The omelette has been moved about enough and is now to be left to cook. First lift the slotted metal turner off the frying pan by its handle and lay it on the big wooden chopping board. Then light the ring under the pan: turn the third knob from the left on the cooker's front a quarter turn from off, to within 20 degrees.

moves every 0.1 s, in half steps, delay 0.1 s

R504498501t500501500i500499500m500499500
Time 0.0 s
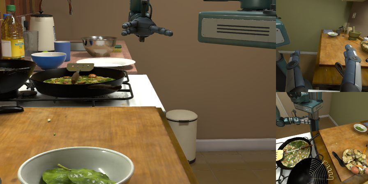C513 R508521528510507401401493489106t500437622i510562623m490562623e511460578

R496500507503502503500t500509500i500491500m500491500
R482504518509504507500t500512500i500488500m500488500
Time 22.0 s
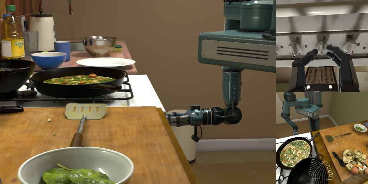C513 R525600584400504493507500400017t500485622i510516623m490516623e583541599

R490498497t500505500i500495500m500495500
Rt500505500i500495500m500495500
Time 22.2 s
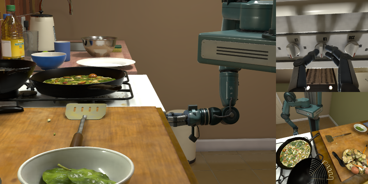C513 R524600584400504493507500400011t500487622i510513623m490513623e582541599

Rt500501500i500495500m500495500
R501500498499498502500i500495500m500495500
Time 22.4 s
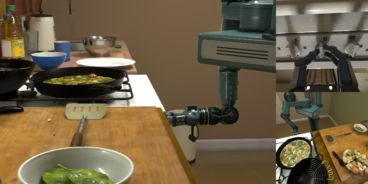C513 R524600584400504493507500400008t500488623i510510623m490510623e582541599

Ri500495500m500495500
R501500498500500500500i500497500m500499500
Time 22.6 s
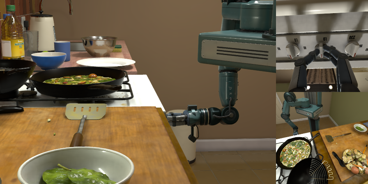C513 R524600584400503492508500400007t500487623i510508624m490508623e581541599

Rt500511495i500494497m500494497
R500498500502500499500t500520490i500488493m500488493
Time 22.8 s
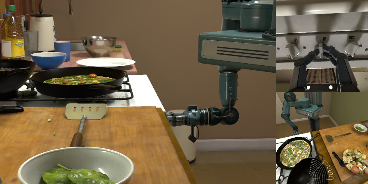C513 R524600584400503493507500400005t500488623i510508624m490508623e582541599

R501498498514500502500t500526485i500483490m500482490
R502500499528498504500t500524486i500483491m500483491
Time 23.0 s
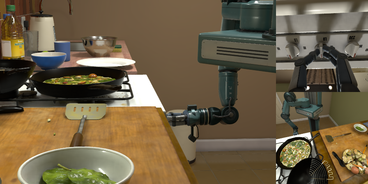C513 R524600584400503493507504400003t500489622i510507623m490507622e581541599

R502500499551498504500
R502498499573498506500t500523487i500482491m500485492
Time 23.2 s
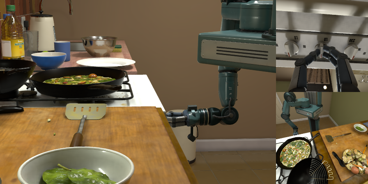C513 R524600584400503492508521403003t500490622i510508623m490506622e582541599

R502498499590498507500
R502498499600496507500
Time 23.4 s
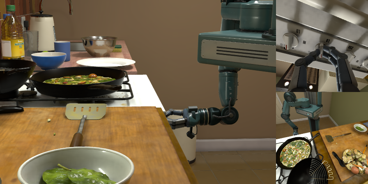C513 R524600584400504493508552415003t500490622i510508623m490506622e582541599

R503498497604496508500
R503498497603496510500
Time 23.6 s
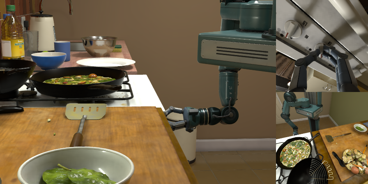C513 R524600584400504493508580440003t500490622i510508623m490506622e582541599

R503498497597496509500
R503498497585496507500
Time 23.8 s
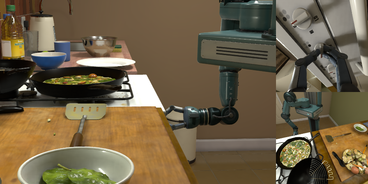C513 R524600584400504493505596473003t500490622i510508623m490506622e582541598

R503498497567498506500
R503498497548498505500i500481490m500484492
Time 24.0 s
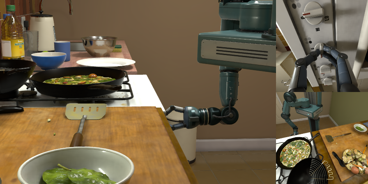C513 R524600584400503493503600499003t500490622i510508623m490507622e582541598

R504498495529498502500
R504498495515498500500
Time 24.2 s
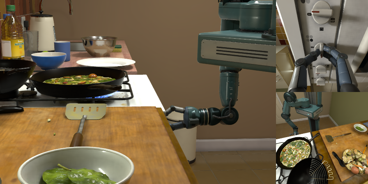C513 R524600584400503493503599511003t500490622i510508623m490507623e582541598

hold
R504498495502500501500
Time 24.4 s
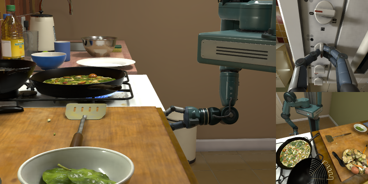C513 R524600584400504493503599513003t500490622i510508623m490507623e582541598

hold
hold
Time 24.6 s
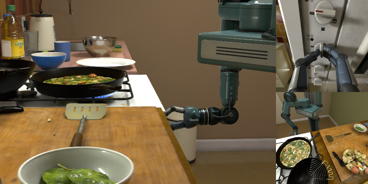C513 R524600584400504493503599514003t500490622i510508623m490507623e583541598

Rt500517492i500485493m500487494
R505498495t500506498i500495498m500495498
Rt500499500i500501500m500501500
R507498496t500498500i500502500m500502500
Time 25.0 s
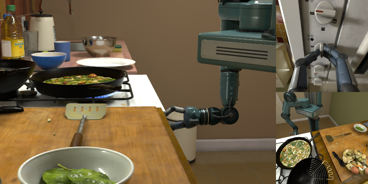C513 R524600584400504493503599514005t500489622i510509623m490508623e583541598

R515498498t500497499i500503499m500503499
R523498500t500496499i500503499m500503499
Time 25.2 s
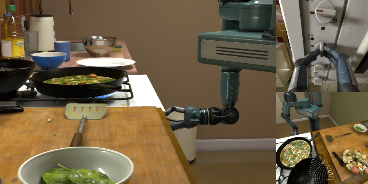C513 R525600584400504493503599514008t500488622i510511624m490510623e584541598

R532494503499498498500t500488500i500512500m500513500
R543488504500496494500t500480501i500519501m500521501
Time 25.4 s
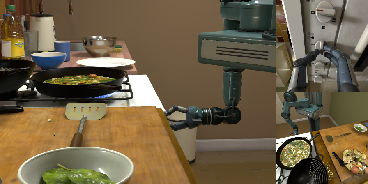C513 R528599584400504493503599513012t500486621i510513623m490511622e588540599

R551480504501496488500t500484500i500517500
R551472504502496486500t500490500m500512500
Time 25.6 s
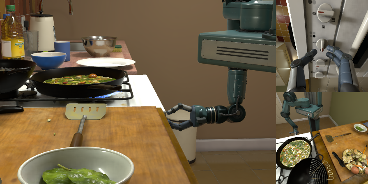C513 R532598584401507491506599514035t500474622i510524624m490524624e595537603

R547470503502494486500
R539472503502494486500i500502500
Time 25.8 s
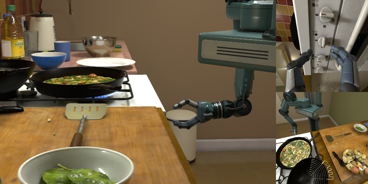C513 R538595585401513490511598514047t500468622i510530623m490530623e602531607

R527478501501496488500
R515484498500498492500
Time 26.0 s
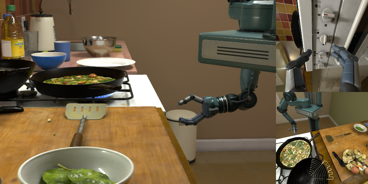C513 R542592585402518488516597515049t500468622i510531623m490532623e606527609

R507492498501498496500
hold
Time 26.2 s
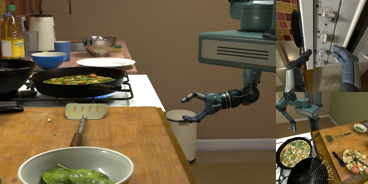C513 R543591585403521488519597515049t500468622i510532623m490532623e608525610

hold
hold
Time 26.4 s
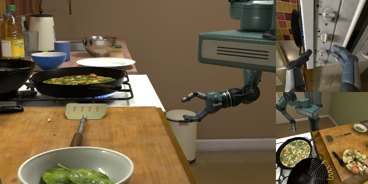C513 R543591585403521488519597516049t500468622i510532623m490532623e607525610

hold
hold
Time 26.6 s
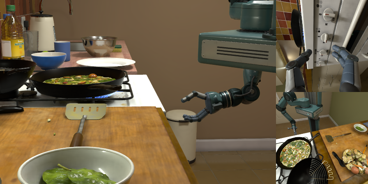C513 R543591585403521487519597516049t500468622i510532623m490532623e607525610

hold
hold
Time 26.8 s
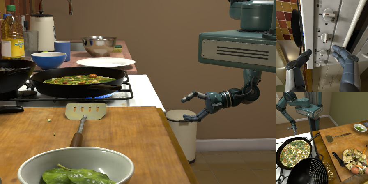C513 R543591585403521487519597516049t500468622i510532623m490532623e607525610

hold
hold
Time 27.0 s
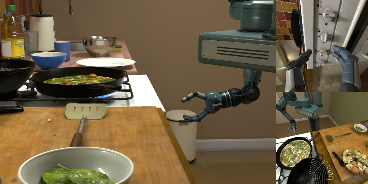C513 R543591585403521487519597516049t500468622i510532623m490532623e607525610

done
